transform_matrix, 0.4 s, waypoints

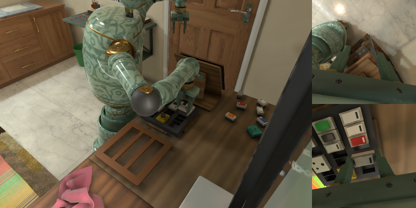R 385 -279 108, 0 0 -100, 81 -59 0, 45. L 380 319 242, 0 0 -100, 100 0 0, 57. Base. Camera 290 -1022 740, -4 77 -64, 100 4 -1
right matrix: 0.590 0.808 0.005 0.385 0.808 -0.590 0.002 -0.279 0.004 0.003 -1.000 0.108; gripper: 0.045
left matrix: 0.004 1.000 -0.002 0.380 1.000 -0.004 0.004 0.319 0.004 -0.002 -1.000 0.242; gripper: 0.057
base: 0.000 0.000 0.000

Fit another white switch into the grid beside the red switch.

right matrix: 0.565 0.825 0.004 0.379 0.825 -0.565 0.001 -0.275 0.003 0.003 -1.000 0.094; gripper: 0.035
left matrix: 0.008 1.000 0.001 0.381 1.000 -0.008 0.011 0.319 0.011 0.001 -1.000 0.241
base: 0.000 0.000 0.001
